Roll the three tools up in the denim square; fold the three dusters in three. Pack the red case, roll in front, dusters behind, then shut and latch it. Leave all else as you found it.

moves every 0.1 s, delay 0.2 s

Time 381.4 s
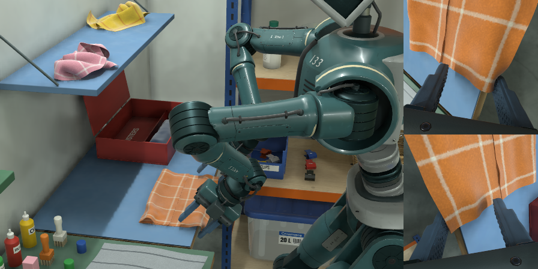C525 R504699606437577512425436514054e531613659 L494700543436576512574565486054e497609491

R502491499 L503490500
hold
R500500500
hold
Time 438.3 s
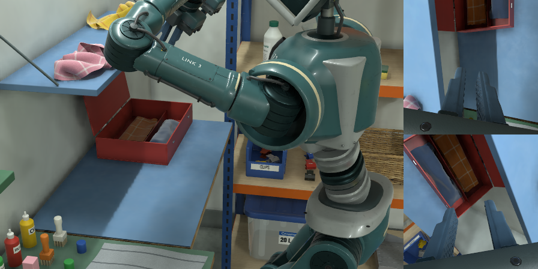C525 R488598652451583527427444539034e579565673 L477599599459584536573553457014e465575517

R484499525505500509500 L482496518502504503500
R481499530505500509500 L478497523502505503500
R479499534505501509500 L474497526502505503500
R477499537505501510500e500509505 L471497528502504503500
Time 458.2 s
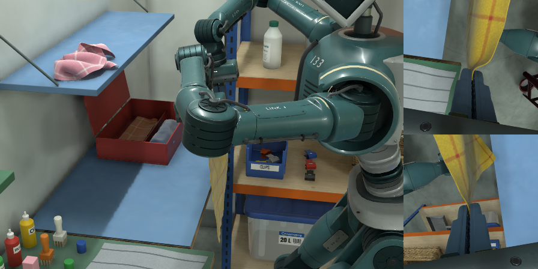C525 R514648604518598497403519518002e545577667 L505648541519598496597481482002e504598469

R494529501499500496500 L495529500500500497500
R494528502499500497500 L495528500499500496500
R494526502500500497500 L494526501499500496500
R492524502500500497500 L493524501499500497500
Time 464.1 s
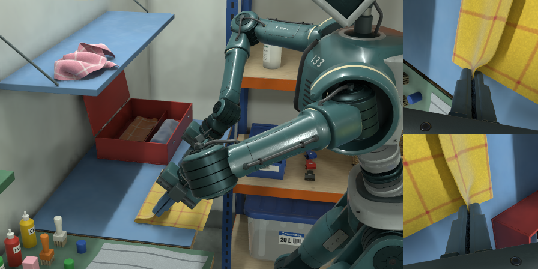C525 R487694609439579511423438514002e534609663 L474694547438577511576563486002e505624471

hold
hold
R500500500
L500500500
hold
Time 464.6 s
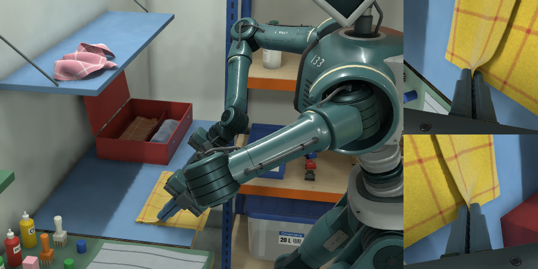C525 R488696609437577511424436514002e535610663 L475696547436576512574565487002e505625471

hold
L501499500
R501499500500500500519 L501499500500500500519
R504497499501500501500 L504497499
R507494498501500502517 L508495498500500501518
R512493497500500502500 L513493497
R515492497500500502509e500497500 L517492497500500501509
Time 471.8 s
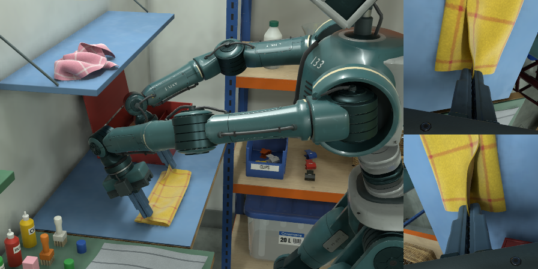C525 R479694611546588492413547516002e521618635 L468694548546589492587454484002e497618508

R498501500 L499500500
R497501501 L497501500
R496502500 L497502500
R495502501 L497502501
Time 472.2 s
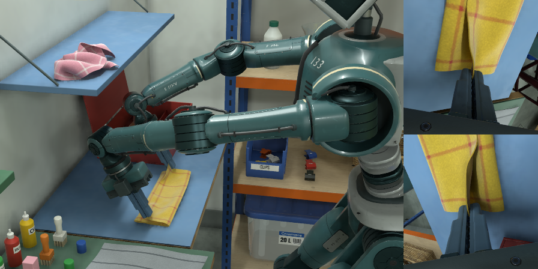C525 R479694611546588491413547516002e521619634 L468694548546588492587453484002e497618508

R497502501 L497502501
hold
hold
hold
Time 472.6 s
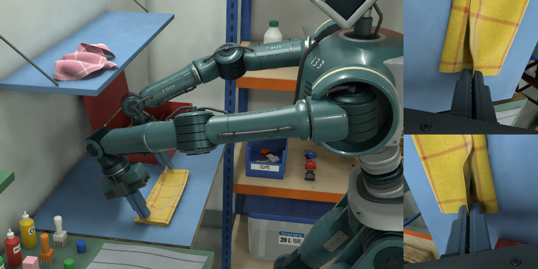C525 R477695611546588491413547516002e521620631 L467695548546588492587453484002e498620511

hold
R499499500 L499499500
R499498500 L499498500
R499497500500500500521 L499497500500500500521
R496493500500500502500 L496493501500500502500
R493489501501500504518 L492489502500500504522
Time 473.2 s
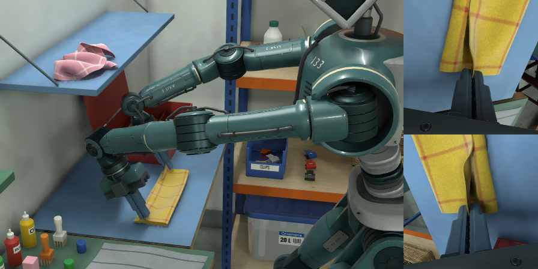C525 R477695611546588492413547516002e520620631 L466695548546588492587453484002e498620511

R492488501501500505500 L491487502501500504500
R492490500501500506505 L492489502501499505508
R493495498502500508500 L495495504501499508500
R496499495502500509504 L497499506502500510504
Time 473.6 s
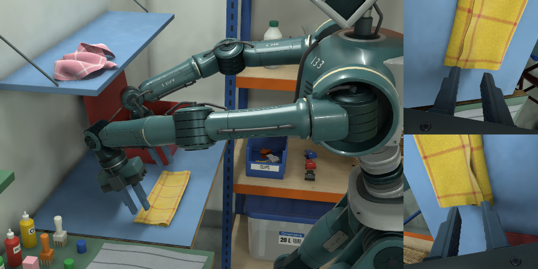C525 R474691611541591492411542516026e520617633 L464691549542590492589457483026e497617510

R497501492501500510500e502485512 L499502508502501510500
R497502491501500509500e502486508 L501502509502500510500
R499502494501500506500e501495506 L501502507502500507500
Re501501504 L500501502501500502500
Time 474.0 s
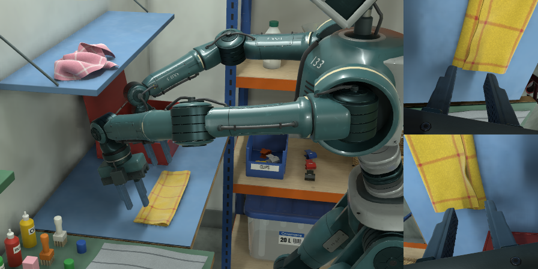C525 R472690609529596495406529517034e521611638 L462690551530595494594470483034e496612505

hold
hold
R499506500500500502500 L501506500500500502500
R499512500501500504500 L501512500501500504503
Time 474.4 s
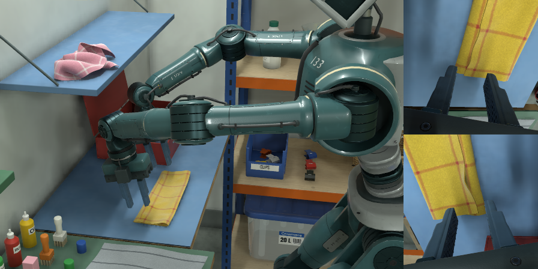C525 R472690608524597496405524517034e522610640 L462690553524597496595476483034e496610502

R499513501501500504500 L500513500501500504500
R499511500501500504500 L500511500501500504500
R499510501 L500509500501500503500
R500508500500500502500 L500508500500500502500
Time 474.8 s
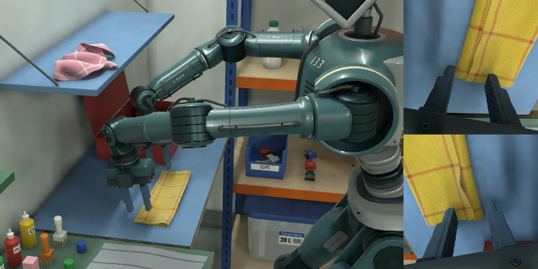C525 R471695608519598497403519518034e522611641 L462695553519598497597481482037e496612501

R500507500 L500507500e500501503
R500505500500500501500 L500506500500500501500e500500502
Le500500500
L500501500
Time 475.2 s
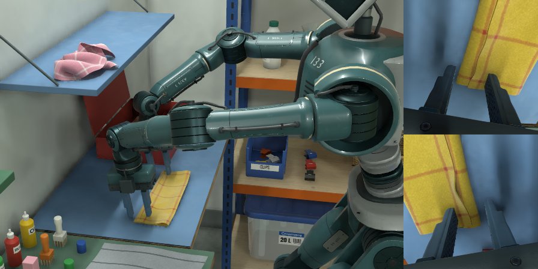C525 R471698608516599497403516518034e522612641 L462698553516599497597483482037e496612501

R500500500
hold
R500500500500500500492 L500500500500500500492
R501500500 L501500500
R502501500500500500486 L503501500500500499485
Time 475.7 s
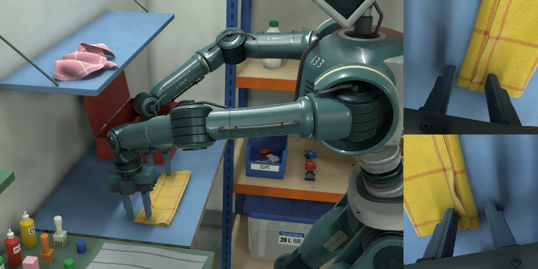C525 R471698608516599497403516518034e522612641 L462699553516599497597484482037e496612501

R502501500500500499500 L503501499
R503501499500500499494 L503501499500500499492
R503500499 L503500499
R502500500500500499500 L503500500
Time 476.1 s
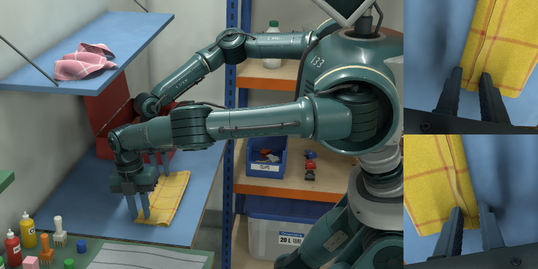C525 R472699608517599497403517518014e523612641 L464699552517599497597483482013e496613501

hold
hold
hold
R501500500500500500493 L501500500500500500493
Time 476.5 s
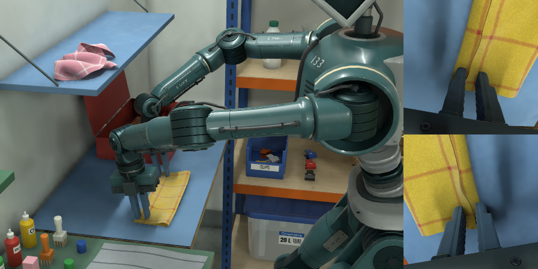C525 R473699608517598497403518518014e523612641 L464699552517599497597483482013e496612500

R500500500500500500493 L501500500500500500493
R500500501500500500495 L500500499500500500493
R500500500
hold
hold
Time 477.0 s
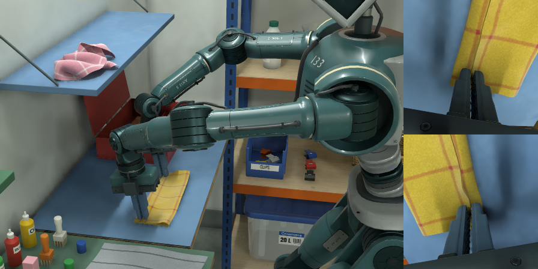C525 R473699608518598497403518518004e523612642 L464699552517599497597483482004e496612500

hold
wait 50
R501494500501500504500 L501493500501500503500
R502486500502500508500 L502484500501500507500
R503482500501500509500 L503480500502500509495
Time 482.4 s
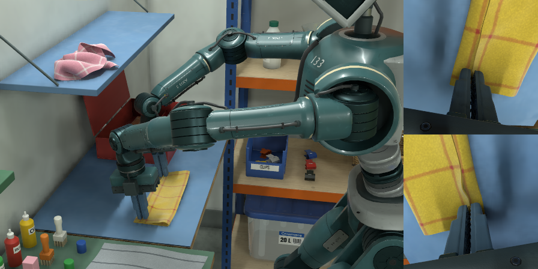C525 R473698608517599497403517518003e523612642 L465699552516599497597483482003e496612500

R504481500501500509500 L504481500502500509500
R503482500503500509500 L503482499503500509500
R503483500504501509500 L503483499504500509500
R503483500505501509500e505476504 L503483499505500509500
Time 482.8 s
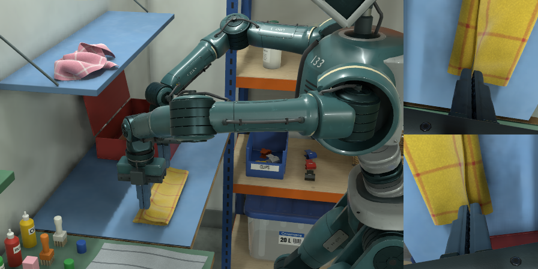C525 R474690608503600500402503518002e525604648 L466690552503600500598497482002e497604493

R503483500505500509500 L504483500505501509500
R504484499505500509500 L504483500505501509500e505483486
R504484500504501510500 L504484500505500509500
R503483500504500510500 L503483500505500509500
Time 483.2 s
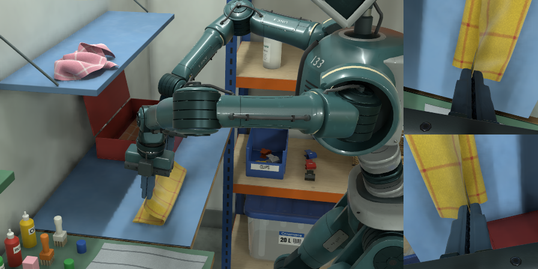C525 R476682607487599508403486518002e528592651 L468682552487599508597514482002e499595484

R502483500505500509500 L502483500504500510500
R501483500505501510500e504488501 L501483500504501511500
R501483501505501512500e505493505 L501482501505502512500
R501482501505501513500e505492503 L501482501505501513500
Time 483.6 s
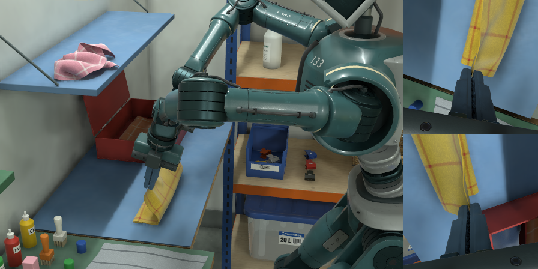C525 R477674607472595515406470517002e530585652 L469674552472595515594531483002e502590478

R500481501505502513500 L501482501505501513500
R500481501505502513500 L500481501505502513500
R500481501506501513500 L500481501505502513500
R500481501506501513500 L500481502505501513500
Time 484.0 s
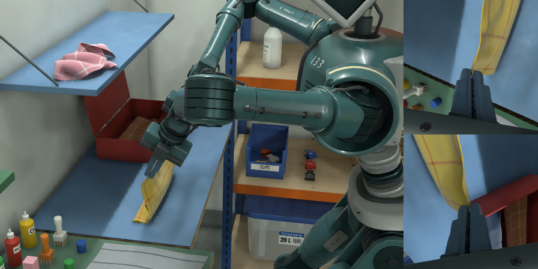C525 R477667608456587521414452517002e532582653 L469667552456587521586548484002e504588474

R499483501505501512500 L499482501505501512500e505497491
R499489501503501507500 L500489501503501507500e503498495
hold
hold
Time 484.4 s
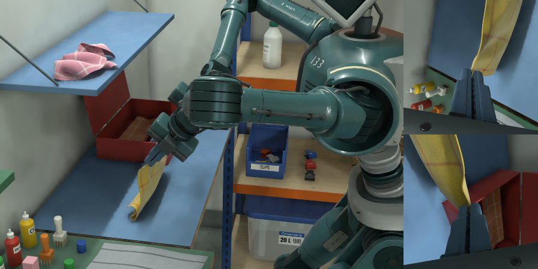C525 R477659608441576528424436514002e533577651 L469659553442576528576564486002e506587469

hold
L500500500
hold
hold
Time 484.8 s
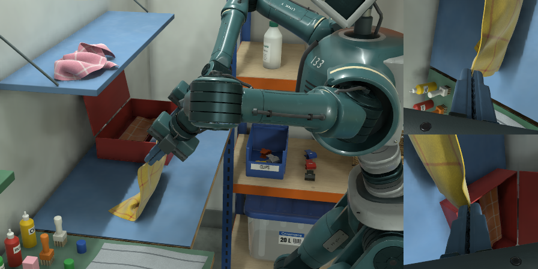C525 R477659608441576529425436514002e533576650 L469659553441576528576564486002e506587469

hold
hold
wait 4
R509487499497499494500 L508487497497499494500
R518474496494498487500 L517473495494498488500
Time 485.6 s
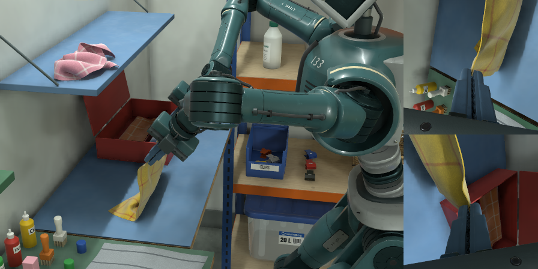C525 R477659608441576529424436514002e533576650 L469659553441576528576564486002e506587469

R523470495493498485500 L523469495493497485500
R524475494493498484500 L524475494493497484500
R525481494493498484500 L525481493493498483500
R526487494493498484500 L527487494493498484500
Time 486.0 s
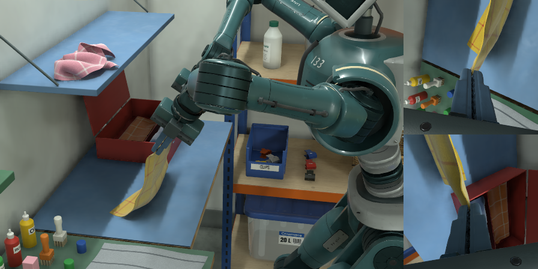C525 R483650607453585522415449516002e539571655 L475650551452585522584551484002e509578469

R531492494493499484500e509498509 L531492494493498484500e503489505
R535496493494500484500e507499508 L535496493493499484500e502491504
R538498493494499484500e506502508 L538498492493500483500e501496503
R538499493494499483500 L538499492494500483500e500498503
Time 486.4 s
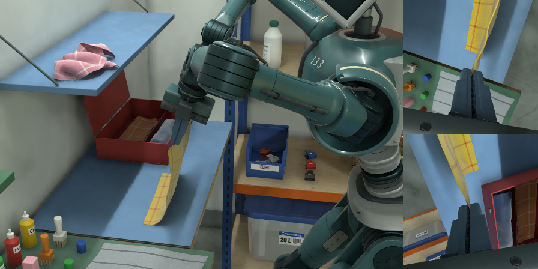C525 R496644604474596511405473518002e544569661 L487644549474596511595528483002e512573470

R531498495494500484500 L532499494494499484500
R523500496494500485500 L523500496494500485500
R512507498496500487500 L512506498496500487500
R503514499498500491500 L504514499498500491500
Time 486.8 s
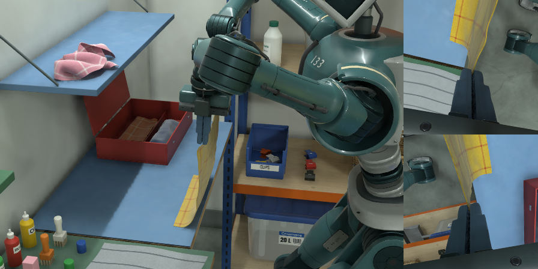C525 R511643601498600502402498518002e547571664 L503643545498600502598502482002e512571471

R499523500499500493500 L499524499498500493500
R498531500499500493500 L498531500498500493500
R497536501499500493500 L497536501499500494500
R496537501499500494500 L495538501499500494500
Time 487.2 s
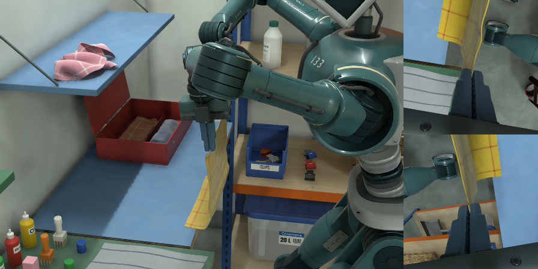C525 R514649600514599498403514518002e543576665 L506649545514599497597486482002e508576474

R495535500498500494500e487519494 L495535500499500493500e490519510
R494531501499500494500 L494531501499500494500
R492526502 L492526501
R489523502 L488523502500500499500
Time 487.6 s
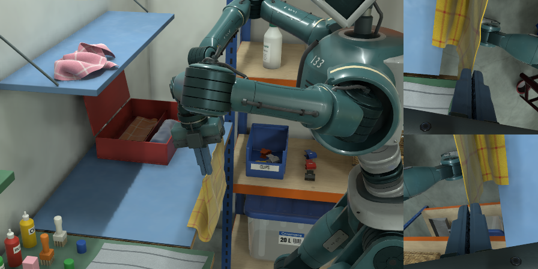C525 R513665601524597496405525517002e537585662 L504664545525597495595475482002e503585478

R484520503499500500500 L484520503
R479519504 L480519504
R476519505 L476519504
R474518504 L473518505
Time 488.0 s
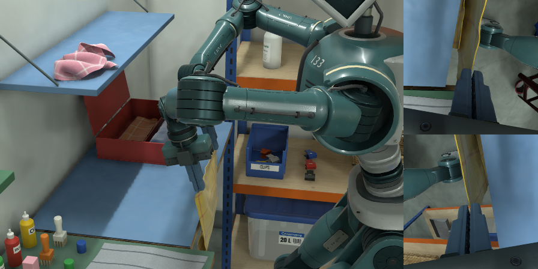C525 R508675602528596495405528517002e533592660 L499675546528596495594472483002e500592482

R472516505 L471516505
R471515505 L471515506
R471514505 L471514506500500501500
R470513505500500501500 L471512505500500502500
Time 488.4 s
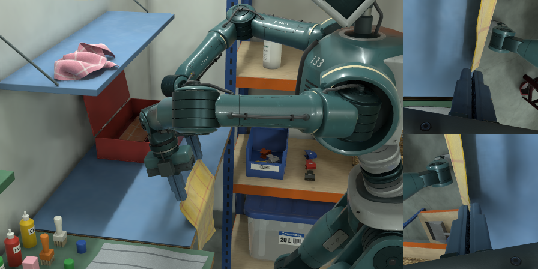C525 R496683604528596495406528517002e529599655 L488683548528596495594472483002e498599488

R469512506501500505500 L469512506501500505500
R467512506502500508500 L466512507502500508500
R465511507502500509500 L465510507502500509500e498506516
R463510507502500510500e494505484 L464509507501500509500
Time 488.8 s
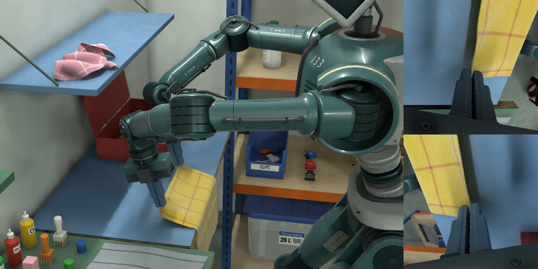C525 R483689606525597495405526517002e525606648 L474689551525597496595475482002e496605495

R465508506502500510500 L465507507501500509500
R468505505502500509500 L469506506502500509500
R473503505501500507500 L474504505502500508500
R477501504501500506500 L477501504501500507500
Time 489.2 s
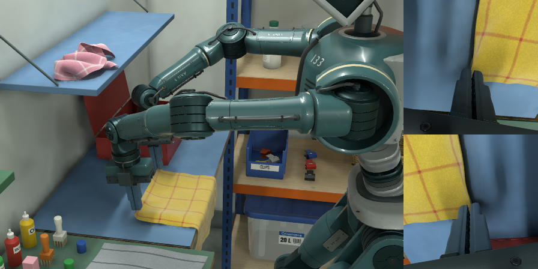C525 R467693609512599498402512518002e522609641 L459693554512599498598487482002e496608502

R481500504501500506500 L481500504501500505500
R484500503501500505500 L484500503501500504500
R490501502 L490500502
R497501500500500501500
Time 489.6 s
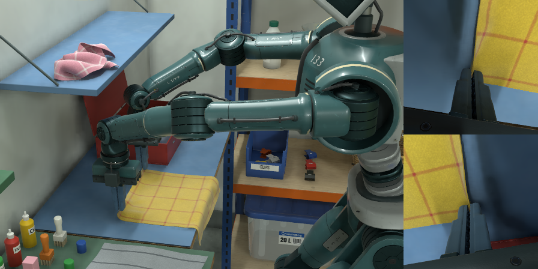C525 R457694611503600500402503518002e521612636 L449694555503600500598497482002e496610507

R500500500 L500500500500500501500
hold
hold
hold
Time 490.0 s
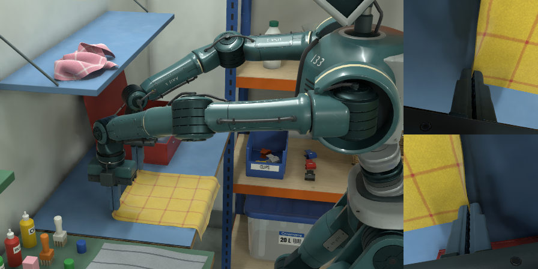C525 R454695612500600500402500518002e521613634 L446695556500600500598500482002e496611508

hold
hold
hold
hold
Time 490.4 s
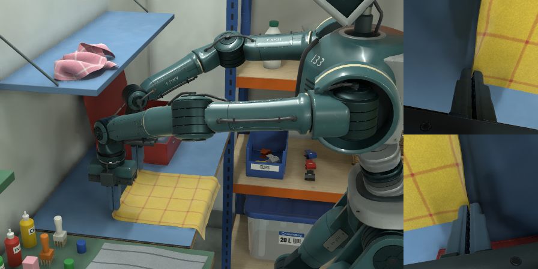C525 R454695612500600500402500518002e521613635 L446695556500600500598500482002e496611508

hold
hold
hold
hold
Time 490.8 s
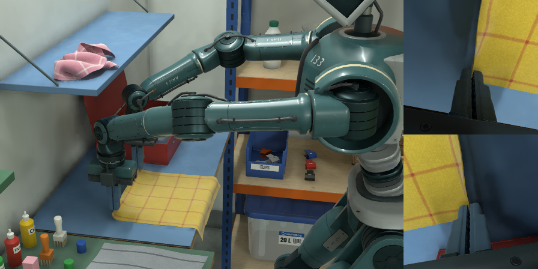C525 R454695612500600500402500518002e521613635 L446694556500600500598500482002e496611508

hold
R496500501 L496500501
R493500501500500501500 L492500501
R492500501 L491500502500500501500
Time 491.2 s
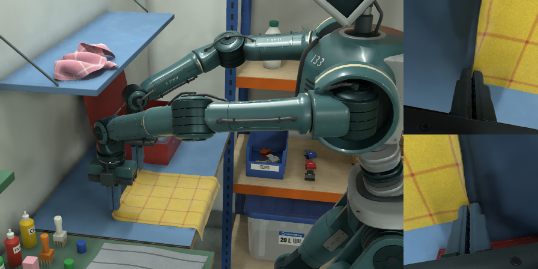C525 R454694612500600500402500518002e521613635 L446694556500600500598500482002e496611508

R493500501 L492500502
R496500500500500501500 L494500501
R497500500 L497500501500500502500
R498499501501500502500 L499499501
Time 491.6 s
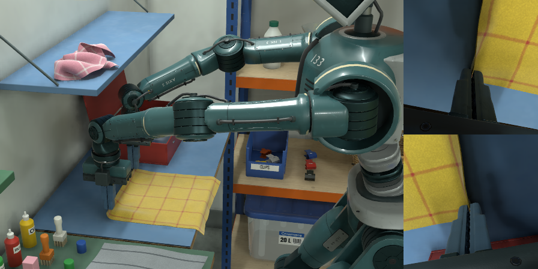C525 R451694612499600500402499518002e520615631 L442694556499600500598501482002e497613511

R500498500501500503500 L500497500501500503500
R503491501501500505500 L502491499502500505500
R507484499502500507500 L506485499502500507500
R512480498502500509500 L511482498502500509500
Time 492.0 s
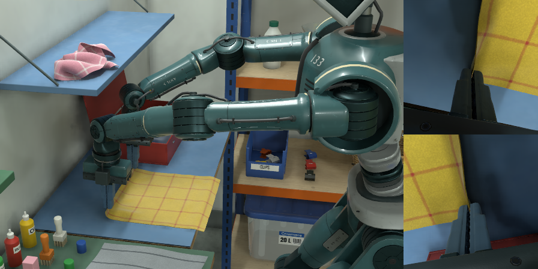C525 R451694612496600501402496518002e520614632 L442694557495600501598505482002e497612510

R515482497501500509500 L514483497502500509500
R517489498501500510500 L516490497502500510500
R519497497502500510500 L518497497502500511500
R522500496502500510500 L521500496502500511500e503491480
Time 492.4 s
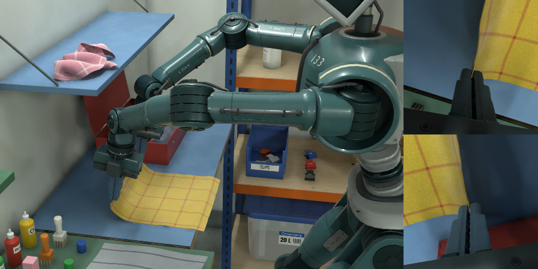C525 R456686611482598504403481518002e523602644 L447686556481598503597519483002e496601500

R523500496502500510500e510491516 L522500496502500511500e503499478
R522499496502500511500e510499517 L522499496502500511500e502503481
R521499496502500511500e509503516 L520499497502500511500
R520502496502500510500e507504512 L519502497502500510500
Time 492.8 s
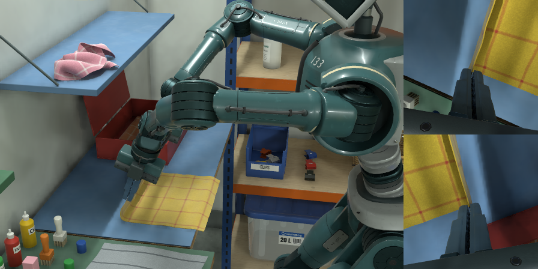C525 R465685610466594507408465517002e528595652 L456686554464593506592536483002e497596491

R518504496502500509500 L518504497502500509500
R517507497501500508500 L516507496502500508500
R517510497501500508500 L516510496502500508500
R515513497502500508500 L515512497501500508500
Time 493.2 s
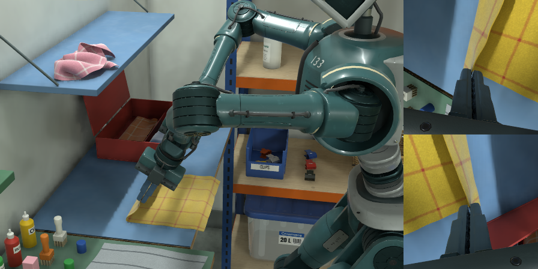C525 R474686608452587509414451515002e531596657 L464687553451587509585550484002e498597486

R515515497502500508500 L514515498501500509500
R514517497501500508500 L513517498502500509500
R513517498501500508500 L512516498502500508500
R508510498501500505500 L507510499
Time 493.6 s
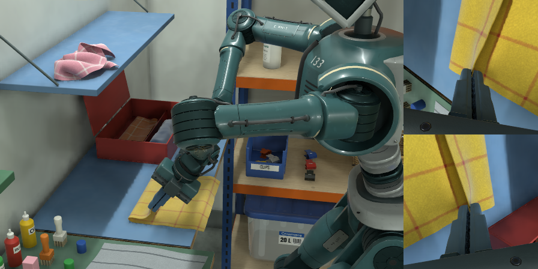C525 R481692607442580511421441514002e531603658 L471692551440579511578561486002e498604484

hold
R500501500
hold
hold
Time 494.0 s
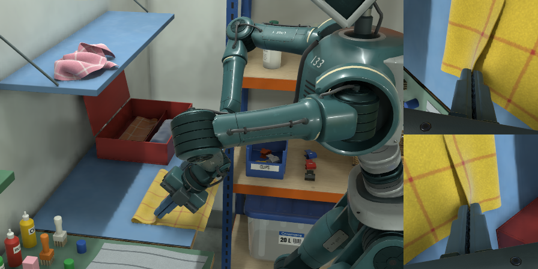C525 R484696606437577512425436514002e531609658 L473696551436576512575565487002e498609485

L500500500500500501500
R502499500 L503499499
R507497499e499497499 L508498498e500497500
R510497498 L510497498
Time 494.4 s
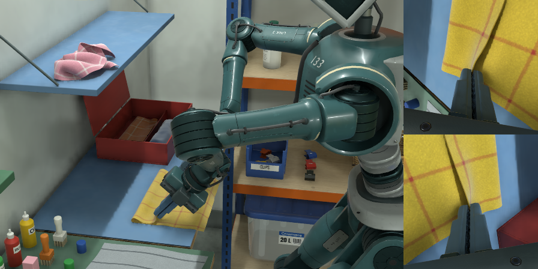C525 R484696606437577512424436514002e531609658 L473696551435575512574566487002e498610485

R510498498 L511498498
R510499499 L510500498
R509501498 L509501498
R508503498 L509502498
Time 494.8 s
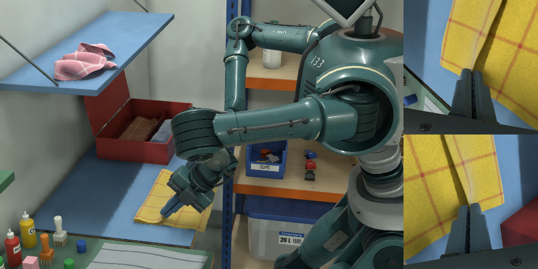C525 R488695606437577512425436514002e531608659 L478695550435575512574566487002e498609485

R507504498 L508504498
R506503499 L506504499
L503502500
hold
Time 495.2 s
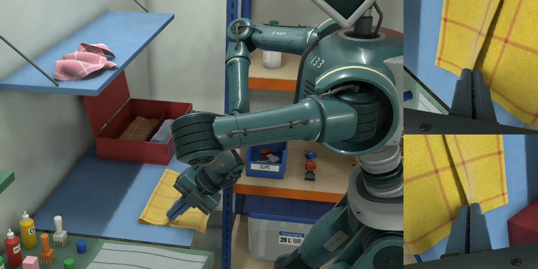C525 R491696605437577512424436514002e531610659 L481696549435575512574566487002e498611484

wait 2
R500500500
L500499500
hold
R502498499500500500520 L502497499500500500520
R511492498500500502500 L511493497500500501500
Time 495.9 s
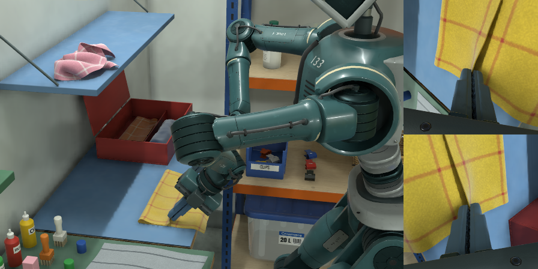C525 R492696605437577512424436514002e531610659 L482696549435575512574566487002e498611485

R520487498501500504529 L519488494500500501523
R521489499e501497501 L521489492e500495496
R518492500500500500520 L518492491500500500514e501497495
R515495501 L516495492e501500496
